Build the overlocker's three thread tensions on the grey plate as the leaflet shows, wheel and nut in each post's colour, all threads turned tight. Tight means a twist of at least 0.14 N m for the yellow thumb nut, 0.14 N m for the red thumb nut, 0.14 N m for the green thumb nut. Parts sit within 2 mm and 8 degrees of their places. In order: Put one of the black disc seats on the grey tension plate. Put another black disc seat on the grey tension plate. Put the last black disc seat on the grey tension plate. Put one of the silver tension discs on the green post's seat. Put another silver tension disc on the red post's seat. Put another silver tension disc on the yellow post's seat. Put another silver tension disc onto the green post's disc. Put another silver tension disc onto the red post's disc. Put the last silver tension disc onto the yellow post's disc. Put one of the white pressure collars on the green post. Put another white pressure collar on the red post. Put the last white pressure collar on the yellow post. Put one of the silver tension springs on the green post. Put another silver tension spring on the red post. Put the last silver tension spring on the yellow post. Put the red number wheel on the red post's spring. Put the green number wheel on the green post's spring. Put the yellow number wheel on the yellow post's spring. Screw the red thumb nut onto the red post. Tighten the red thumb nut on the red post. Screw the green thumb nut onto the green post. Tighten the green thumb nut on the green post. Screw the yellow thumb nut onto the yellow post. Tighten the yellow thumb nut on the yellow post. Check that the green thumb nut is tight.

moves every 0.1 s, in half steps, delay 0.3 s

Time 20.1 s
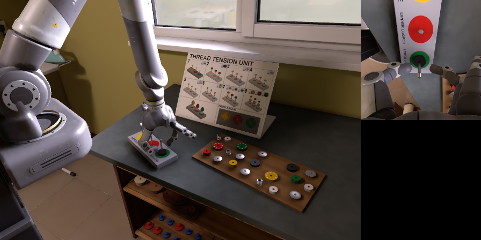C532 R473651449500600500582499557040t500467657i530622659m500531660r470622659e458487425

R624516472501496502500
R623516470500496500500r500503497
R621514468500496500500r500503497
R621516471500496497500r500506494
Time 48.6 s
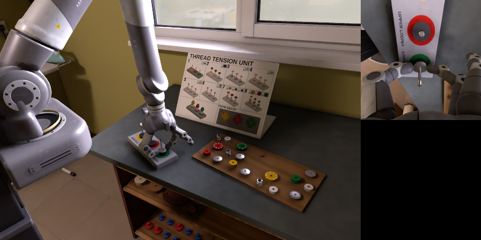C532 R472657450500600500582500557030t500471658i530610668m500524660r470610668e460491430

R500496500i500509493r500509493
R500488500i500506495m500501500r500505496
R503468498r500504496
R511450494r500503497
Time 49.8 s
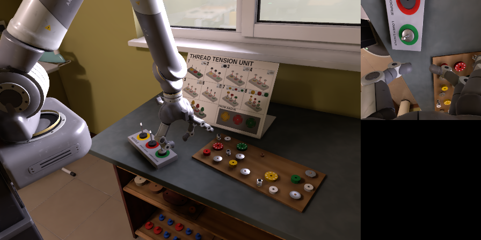C532 R491644441500600500580500560038t500468658i530624657m500529660r470625657e465485408

R605520456500492500500
R605520456500494497500
R601520458500494497500
R595520460499492498500
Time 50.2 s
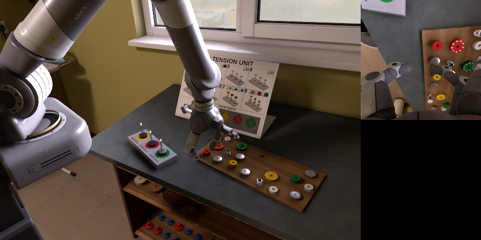C532 R514649431499600500576500565038t500468658i530624657m500529660r470625657e477495397

R573522470499494498500
R546522481500496497500
R521512492
hold
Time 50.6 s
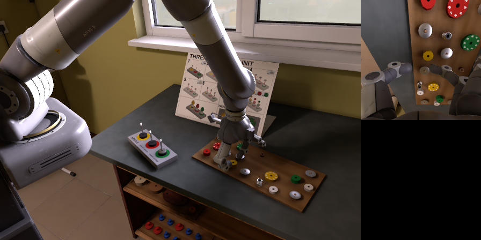C532 R536653422499600500572501569038t500468658i530624657m500529660r470625657e486506389

hold
R497500500500500500500
hold
hold
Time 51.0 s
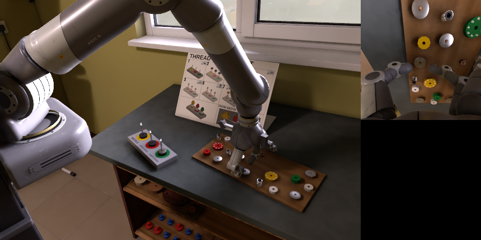C532 R542656419500600500571500571038t500468658i530624657m500529660r470625657e489511387

R500510500
R501518502
R501524502
R500522500
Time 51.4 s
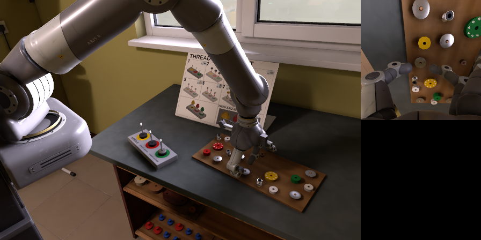C532 R542657419500600500571500571038t500468658i530624657m500529660r470625657e489510387

R498518501
R498510501
R500504500
Rm500501500
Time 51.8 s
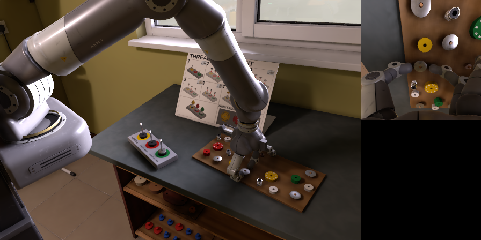C532 R542662419500600500571500571038t500468658i530624657m500529660r470625657e491514388

Rt500504500m500496500
Rt500505500m500495500
Rt500505500
Rm500495500
Rt500498500m500495500
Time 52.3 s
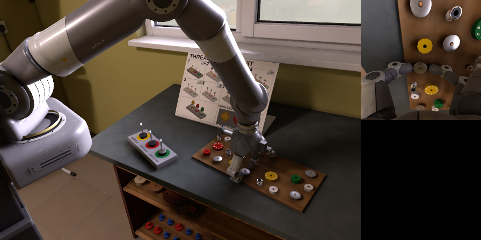C532 R542662419500600500571500571035t500470658i530624657m500528660r470625657e491515388

Rt500499499m500499499
Rt500500499i500495504m500498499r500495505
Rt500503499i500493506m500498499r500493506
Ri500492506r500493506
Ri500493505r500495504
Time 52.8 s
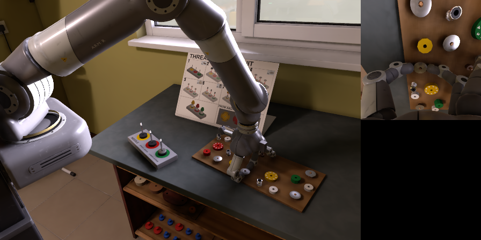C532 R542662419500600500571500571029t500471658i530624657m500523660r470625657e491514388

Ri500493505m500497499r500495504
Rr500495504
R500500500
R500498500
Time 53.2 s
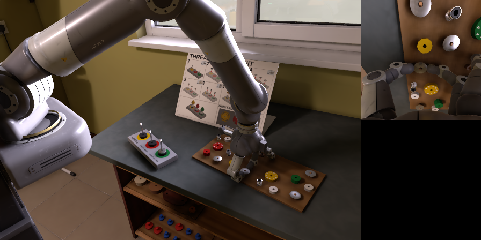C532 R542662419500600500571499571028t500472657i530618662m500524660r470619662e491514388

R500496500i500495504
R500492500
R500488500
R497484502
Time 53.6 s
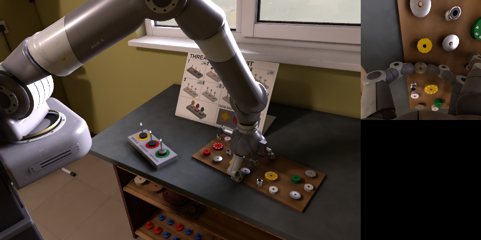C532 R542662419501600501571499571028t500472658i530615664m500523660r470616664e491514387

R486470508
R469458519500502500500
R440460533500504500500e469452516
R415470547498504501500e464450529
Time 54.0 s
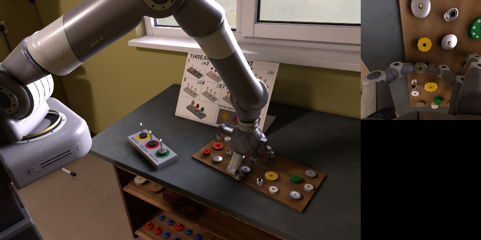C532 R542660419500600500571500571028t500472658i530611668m500523660r470614666e490512387

R403478554498504501500
R401480555500504500500
R400480553500504500500
R400478553500504503500
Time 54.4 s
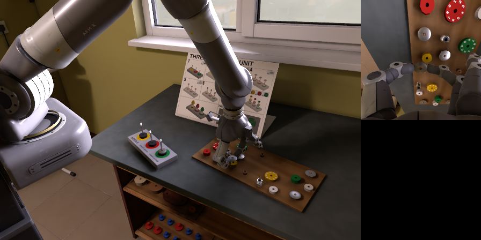C532 R530652426500600500572500569028t500472658i530611668m500523660r470614666e483502391

R400478553500504503500
R401480555501504502500
R401480555500504500500
R401480555498504501500
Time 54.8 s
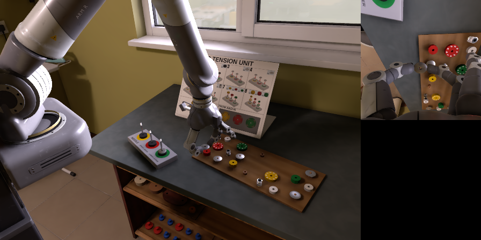C532 R508647438501600500574499567028t500472658i530611668m500523660r470614666e474492403

R401480555500504503500e452476536
R403480554501504502500e454478532
R404482552501504502500
R411488547
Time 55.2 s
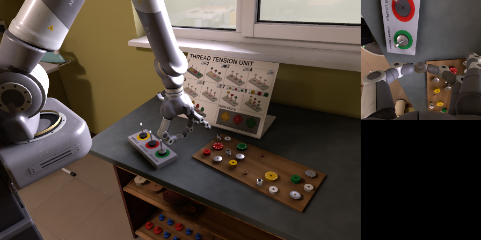C532 R486642451501600500577500564028t500472658i530611668m500523660r470614666e462485414

R435508534498502501500
R464522519500504500500
R486520508501502502500
hold
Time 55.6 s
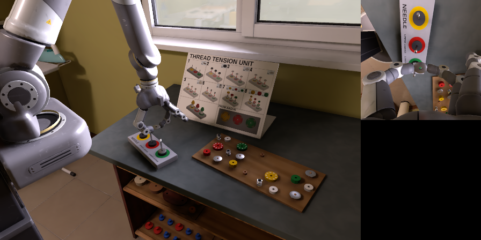C532 R465639462500600500578500562028t500472658i530611668m500523660r470614666e451480422

hold
hold
R500504500
R499508498
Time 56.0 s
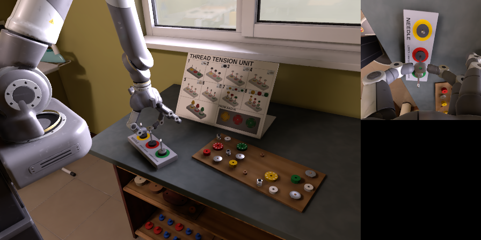C532 R461642465500600500579500561028t500472658i530611668m500523660r470614666e450482428

R499508498
R500508500
R500510500
R500516500
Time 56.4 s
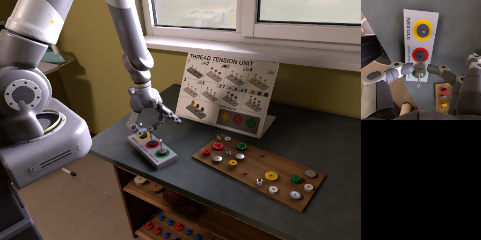C532 R461643465500600500579500561028t500472658i530611668m500523660r470614666e450482428

R500532500
R500546500
R500550500
R500542500t500501500m500498499
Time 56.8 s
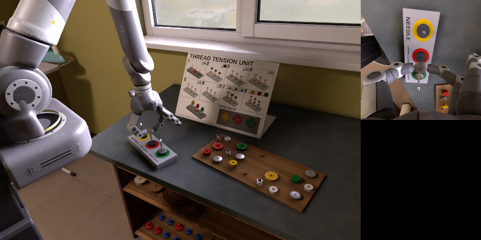C532 R460645464500600500579500561028t500472658i530611668m500523660r470614666e451484430

R500526500m500499500
Rt500499500m500501500
R502500499t500498500m500502500
Rt500496500m500504500
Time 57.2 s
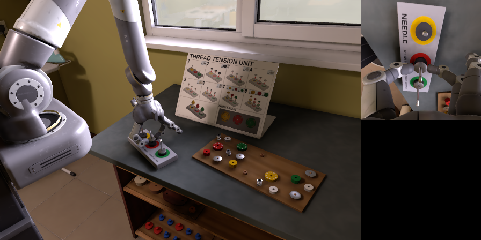C532 R460656465500600500579500561028t500472658i530611668m500523660r470614666e453491439

R500500500t500496500
Rt500498500i500506496m500503500r500504497
Ri500510493m500502500r500507494
R500494500i500511492r500508493
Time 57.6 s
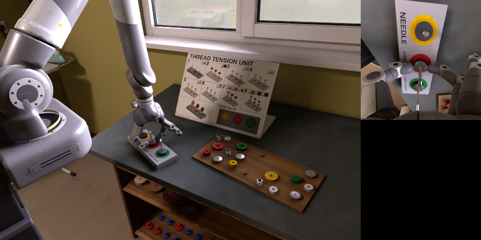C532 R461657464500600500579500561032t500471658i530611668m500525660r470614666e453492440

R500486500i500508493r500507494
R500470500
R505450496500502500500t500501500i500504496
R524430489500506500500
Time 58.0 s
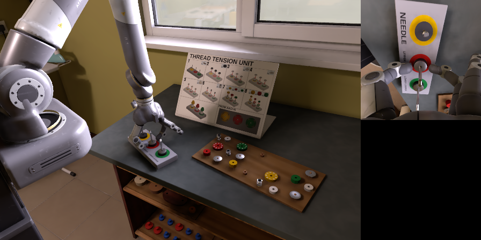C532 R461656465500600500579500561037t500469658i530620662m500528660r470620661e453492440

R547424479500514500500
R574452469498524501500
R595486460498530501500
R605510456501532502500e555520456
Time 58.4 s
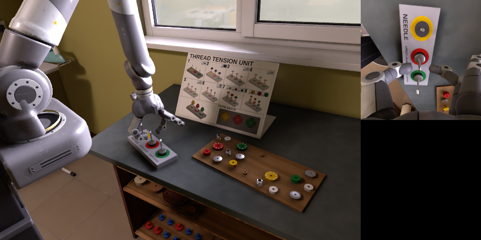C532 R463646464501600500581499559036t500469658i530620661m500529660r470624657e452484430

R606516455500532500500e555526461
R603516454500532500500e550528470
R603516457500532500500e547528472
R605516456499532498500e545530473
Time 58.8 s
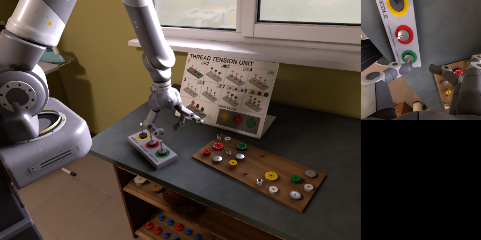C532 R482641456500600500591500541036t500469658i530620661m500529660r470624657e458483417

R603520454500532497500e545534476
R593532460500532497500
R579544468500530500500
R550550480500524500500
